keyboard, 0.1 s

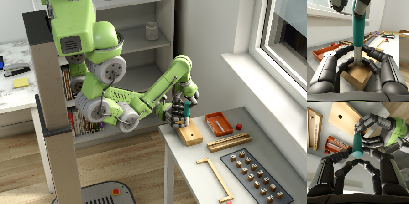R 153 1218 1565, 19 94 28, -83 0 55, 18, tips 18 -17 145, 18 17 145, -18 5 146, -18 -5 146. L 140 1314 1553, 81 0 -58, -58 0 -81, 14, tips 18 15 146, 18 -15 146, -18 -15 146, -18 15 146. Base. Camera 1382, 0 61 79, 100 1 0

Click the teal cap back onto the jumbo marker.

R> thumb 0 -1 0 L> thumb 0 1 0 ring 0 1 0
